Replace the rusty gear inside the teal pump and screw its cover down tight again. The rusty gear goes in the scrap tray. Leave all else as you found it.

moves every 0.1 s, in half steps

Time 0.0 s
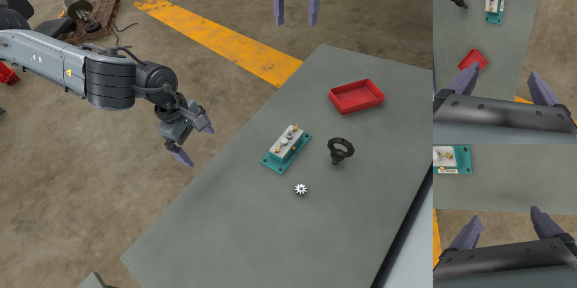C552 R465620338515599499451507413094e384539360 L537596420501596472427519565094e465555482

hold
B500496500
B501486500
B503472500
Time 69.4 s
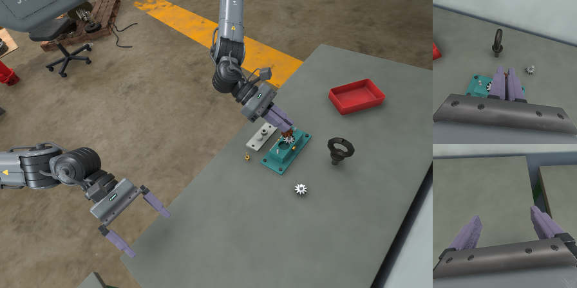C552 R439627287559562449442488419094e319571311 L526630357570553452444500417008e501554459

L576462552500480500500
L585484556500478500500
L588496559500476500500
L590500560500476500500
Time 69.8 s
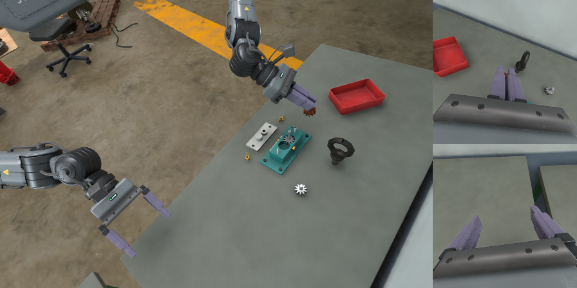C552 R439627287559562449442488419094e319571311 L541625367576553463456500410008e502552468

L589500562500476500500
L589500562500476500500
L587498560500476500500
L587500560501476498500
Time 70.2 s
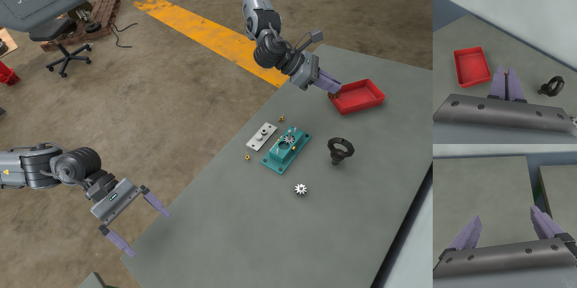C552 R439627287559562448442488419094e319571311 L563626383582554479475500403008e502552472

L587502560501476498500
L586506559500476500500
L576526555500478500500
L561556546500482500500
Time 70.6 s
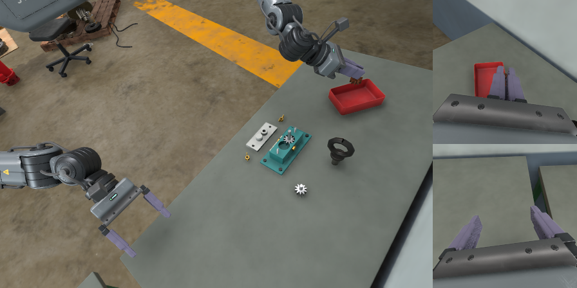C552 R439627287559562448442488419094e319571311 L580627394584553492491500400008e501554470

L538568529498488499500
L517560510
L504540501500498500500
L498516499
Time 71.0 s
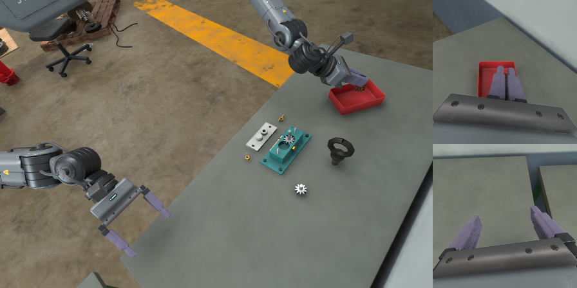C552 R439627287559562448442488419094e319571311 L588641400585553499499500400008e498560461

L498502499
hold
hold
L500522500
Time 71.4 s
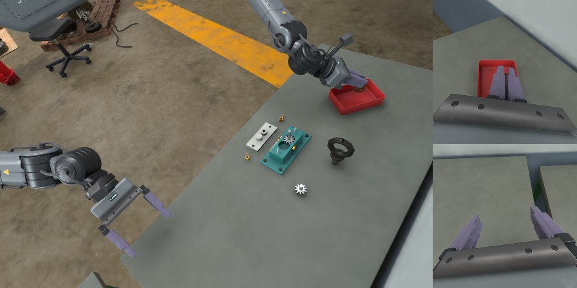C552 R439627287559562448442488419094e319571311 L587641400585553499499500400008e498560461

L500542500
L497550498
L498544499
L500532500
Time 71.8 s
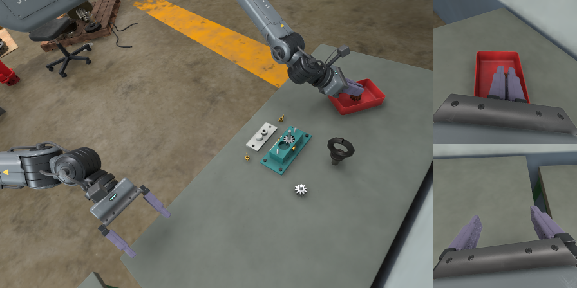C552 R439627287559562448442488419094e319571311 L587651399585553499499500400008e494565453

L502520501
L500510500
L500504500500502500517
L500500500
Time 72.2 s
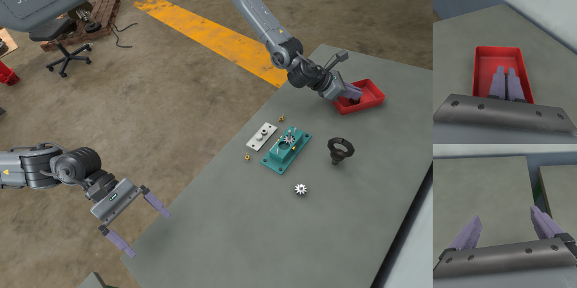C552 R439627287559562448442488419094e319571311 L587654399585553498498500400008e492566450

hold
hold
hold
hold
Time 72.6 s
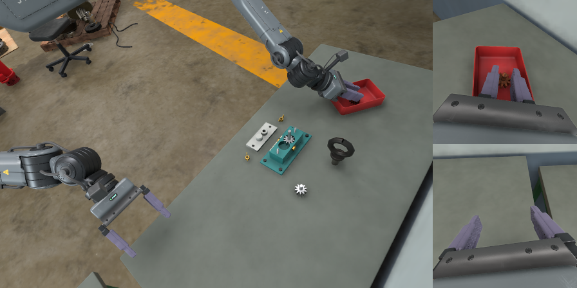C552 R439627287559562448442488419094e319571311 L587654400585553498498500400025e492566451

hold
hold
L500482500
L500460500
L504434501
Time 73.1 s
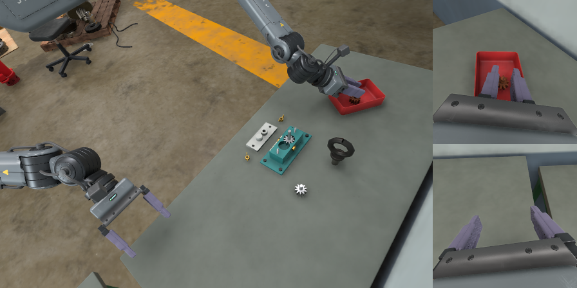C552 R439627287560562449442488419094e319571311 L587648400585553498498500400025e495564455

L501418498
L493408490500504500500
L485408476500508503503
L469428454501516506500
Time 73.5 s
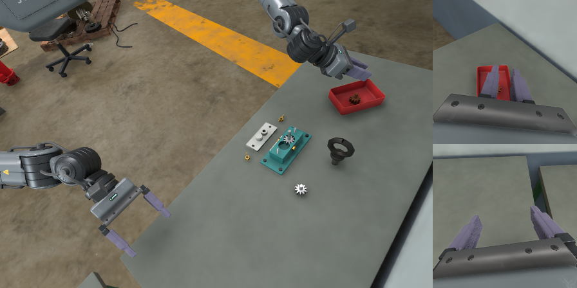C552 R439627287560562449442488419094e319571311 L585628396584554495494500400025e501555467

L455452434501526506500
L444478421501532508500
L441496418501532508500e507488488
L441500416502532507500e506492479
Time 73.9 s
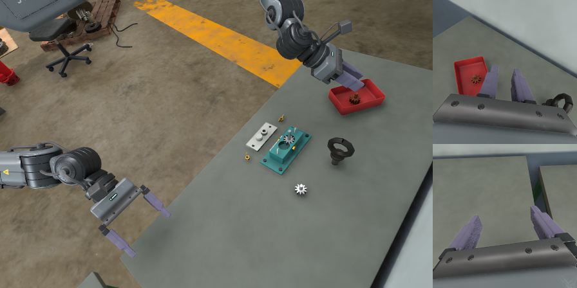C552 R439627287559562448442488419094e319571311 L573624379577559476471500404028e502551468

L440502417502534507500
L440502417504534508500
L440502420504532508500
L440502420504532508500
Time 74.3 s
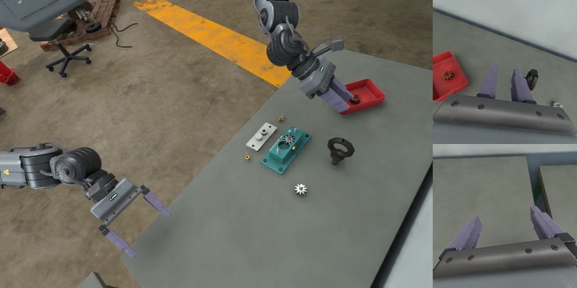C552 R439627287559562448442488419094e319571311 L561624363568563462450501413028e503551463

L438502419504534508500
L438502419504534508500
L438502419505532506500
L439502422506532505500
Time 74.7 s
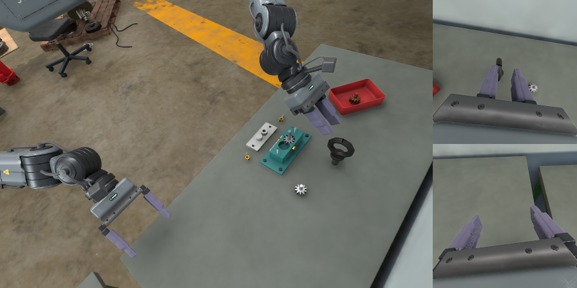C552 R439627287559562448442488419094e319571311 L548625345553568449430500428028e502551454

L439502422506534505500
L439508424505532506500
L439514424505532506500
L446540435506528505500
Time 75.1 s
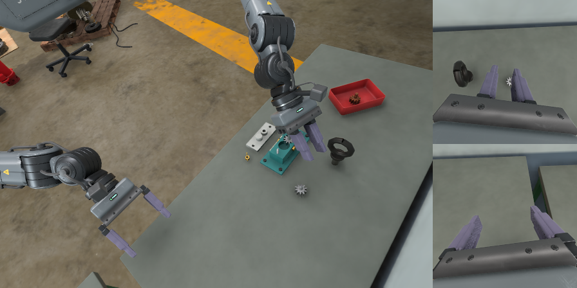C552 R439627287559562448442488419094e319571311 L533627326534573440413500450028e500551441

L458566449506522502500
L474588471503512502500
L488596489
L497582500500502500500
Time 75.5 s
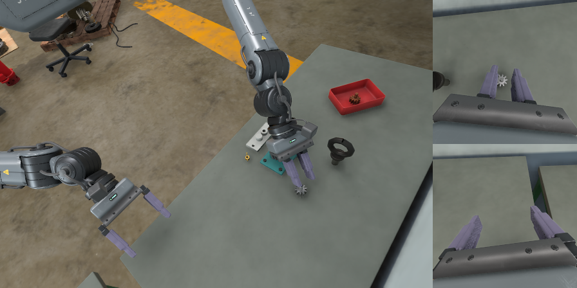C552 R439627287559562448442488419094e319571311 L528646320528575440409500458028e492557428

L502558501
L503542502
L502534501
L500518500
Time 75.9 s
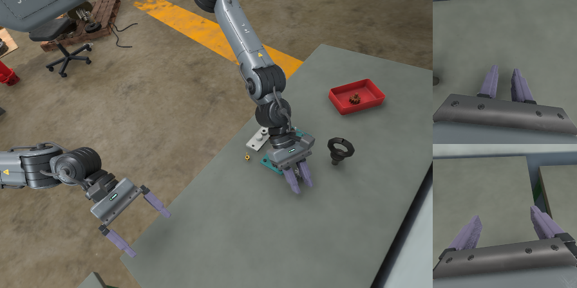C552 R439627287559562448442488419094e319571311 L528655321528575439409500458028e485562422

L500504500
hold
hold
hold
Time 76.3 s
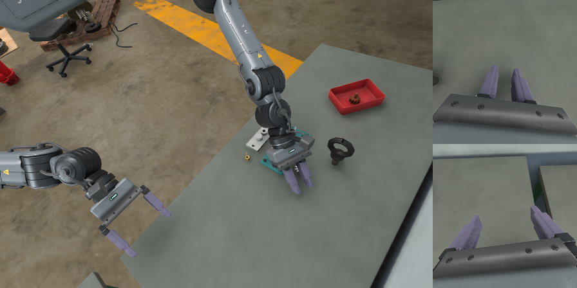C552 R439627287559562448442488419094e319571311 L528655321528574439409500458028e484562422

L500482500
L502464501500498500495
L506460509502488501500
L506468519503476502500
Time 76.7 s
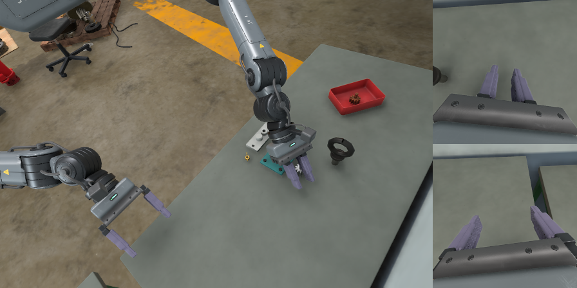C552 R439627287560562449442488419094e319571311 L529648322531575442412500452028e489560426

L507480530505462504500
L511490538506452502500
L513496542506448505500
L510500543505448506500
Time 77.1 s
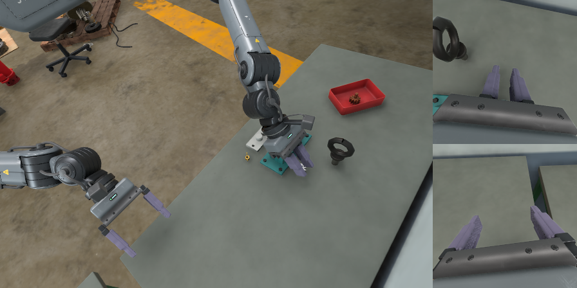C552 R439627287559562449442488419094e319571311 L531646331547578459435500424023e490561431

L509506542504452505500
L506514535505458504500
L503526522503472502500
L503534510502486501500
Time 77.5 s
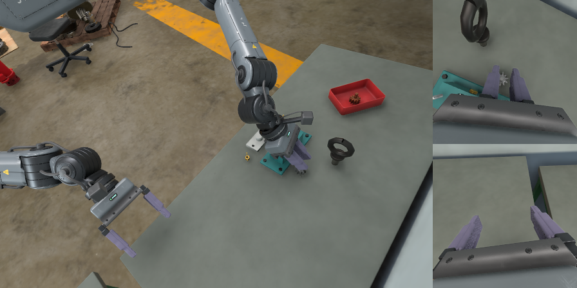C552 R439627287559562448442488419094e319571311 L532650337553581474457500410023e487564429

L502536504
L499530502
L500518500
hold
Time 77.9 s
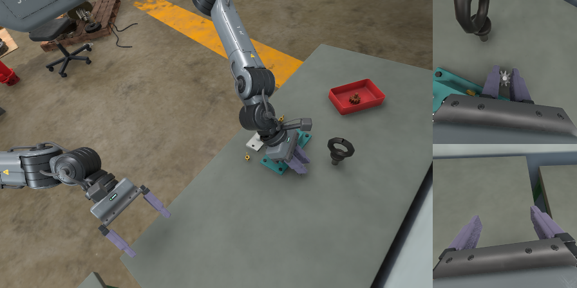C552 R439627287559562448442488419094e319571311 L532656337554581475458500409023e484566426

hold
hold
L499500502500500500477
hold
L500500500
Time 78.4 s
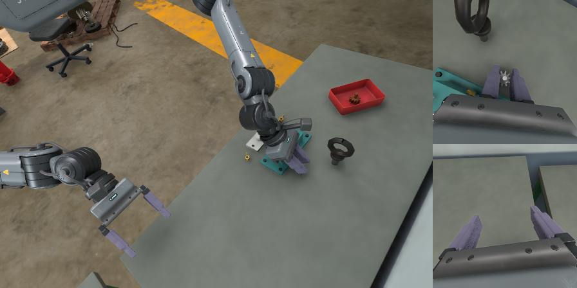C552 R439627287559562448442488419094e319571311 L533656337554581475458500409023e484566426

hold
hold
hold
L500496500
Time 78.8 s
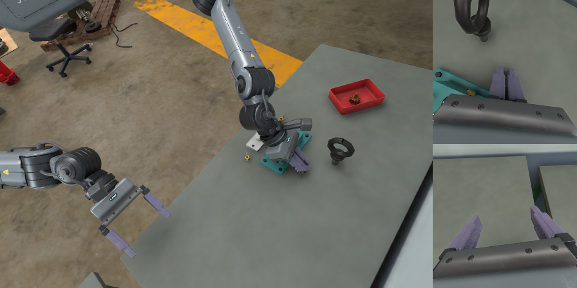C552 R439627287559562448442488419094e319571311 L533656337554581475458500409008e484566426

L499480502
L496460505500502500500
L490442523500506500500
L478436543500510500500
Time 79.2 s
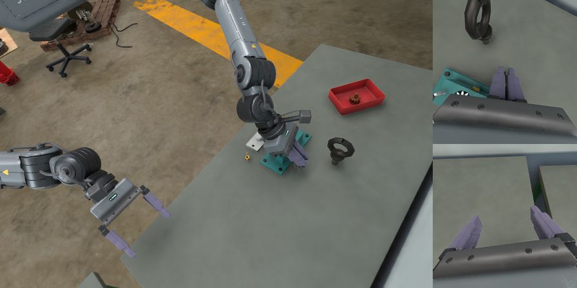C552 R439627287559562448442488419094e319571311 L531648339553581474456500410008e489564433

L470444560500512500500
L466460565500514500500
L470486553502512501500
L480512537502508501500
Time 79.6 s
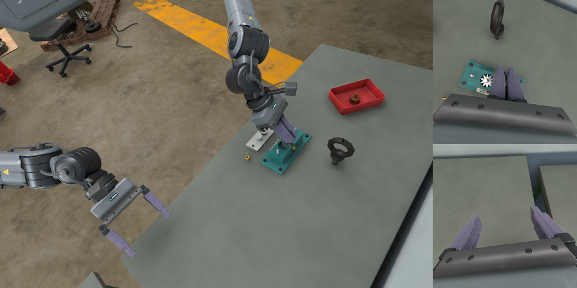C552 R439627287560562449442488419094e319571311 L525639351551580469448500414008e495563451

L490524517
L496528505
L498518499
hold
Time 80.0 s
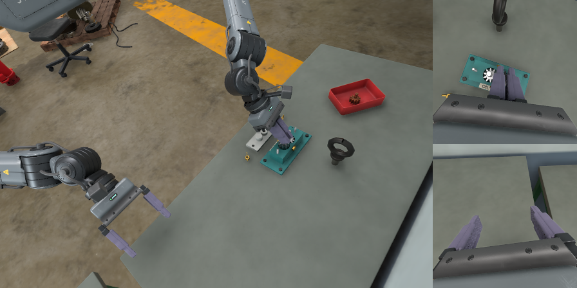C552 R439627287559562448442488419094e319571311 L523644354550581469446500416008e495564452

hold
hold
hold
L502500501
hold
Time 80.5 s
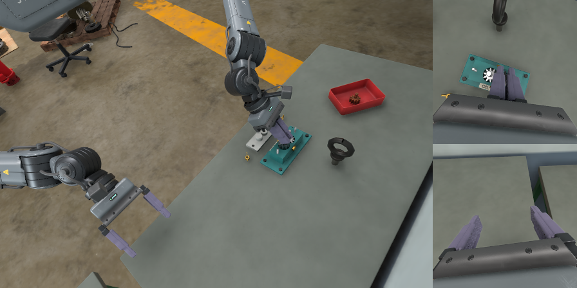C552 R439627287559562448442488419094e319571311 L523644354550581469446500416008e495564452

hold
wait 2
L500502500
L500504500
L500506500
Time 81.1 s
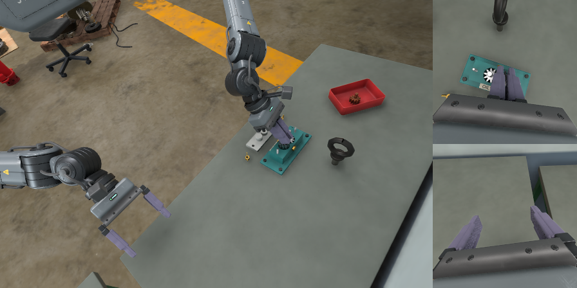C552 R439627287559562448442488419094e319571311 L523645354550581469446500416008e495564452

L500506500
L500506500
L500506500
L500508500
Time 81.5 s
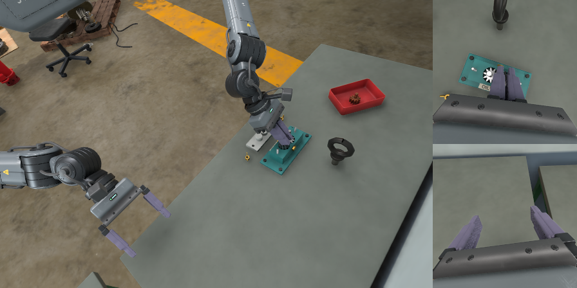C552 R439627287559562448442488419094e319571311 L523646354550581469446500416008e494564452

L500508500
L500510500
L500510500
L500510500
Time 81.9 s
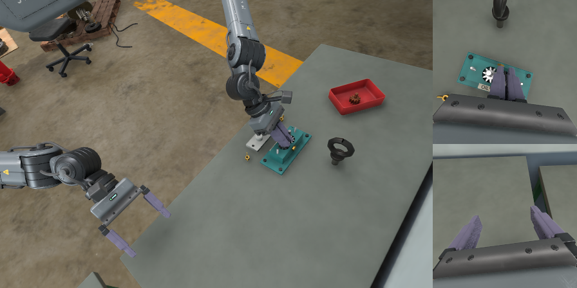C552 R439627287559562448442488419094e319571311 L523649354550581469446500416008e494565451

L500508500
hold
L500502500499502502510
L500502500499502502506
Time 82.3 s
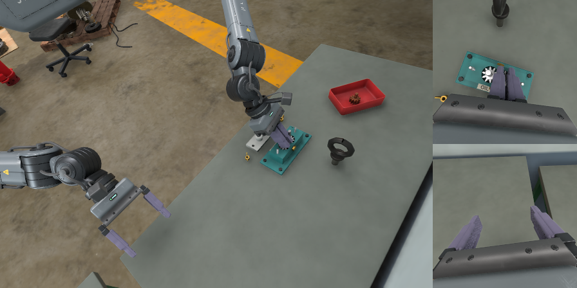C552 R439627287559562448442488419094e319571311 L523650354550581468446500416008e494565451

L500502500500500500500
hold
hold
hold
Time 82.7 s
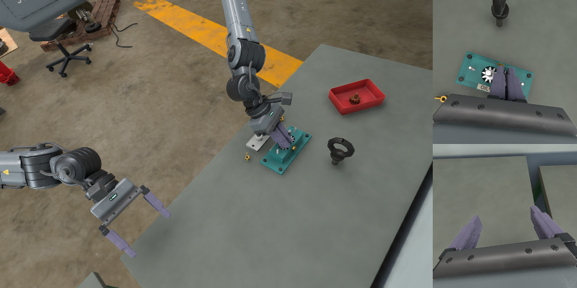C552 R439627287559562448442488419094e319571311 L523650354549581468446500416010e494565451

hold
hold
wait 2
L500492500
L500484500
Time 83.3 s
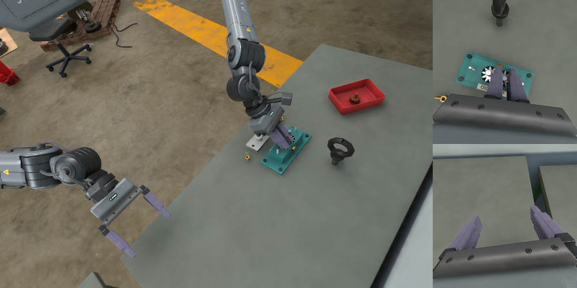C552 R439627287559562448442488419094e319571311 L523650354549581468446500416014e494565451

L502480501
L502482501
L502482501
L499482502
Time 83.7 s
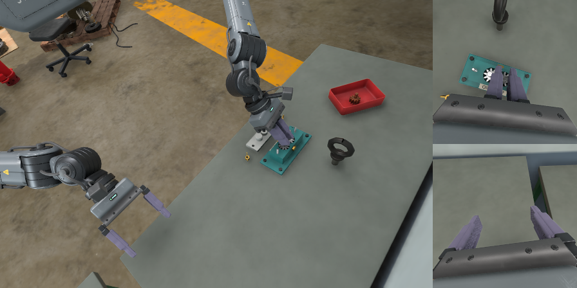C552 R439627287559562448442488419094e319571311 L523645354549581468446500416014e495564453

L496484502498500499500
L494486505498502496500
L491488508498502496500
L492490511496502495540
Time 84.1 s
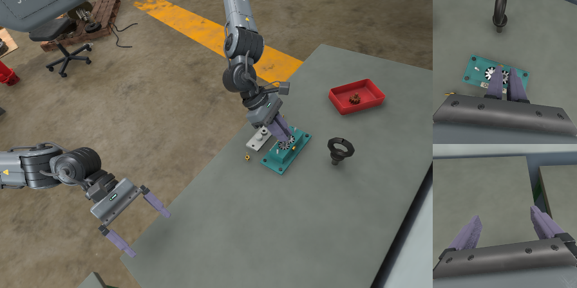C552 R439627287559562449442488419094e319571311 L522642356551579467445500416014e496563455

L490494510496504495540
L489498512496504495540
L490500513496502495540
L490500513496502495540
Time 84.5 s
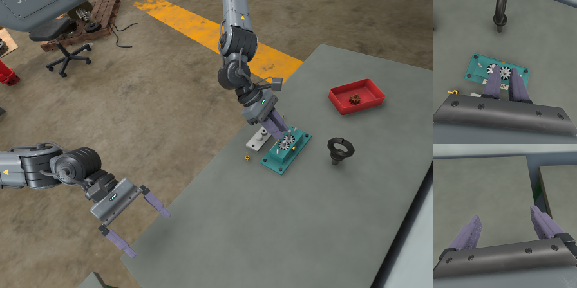C552 R439627287559562449442488419094e319571311 L520641358553576463443500418027e497561459

L489500512496504495532
L489500512496504495500
L489500512496502495500
L490502513496502495500
